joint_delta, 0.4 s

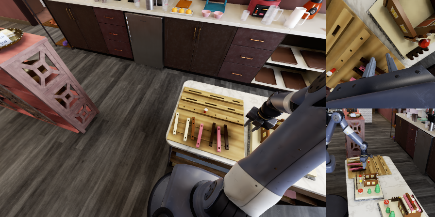R joints 19 40 93 0 47 5, 477 -141 117, 1 -1 -100, -40 -91 0, 32. Torso joints 537. Base. Camera 8 179 752, 53 21 -82, 37 -93 0

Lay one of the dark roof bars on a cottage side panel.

R460492572505439357500 B500500500
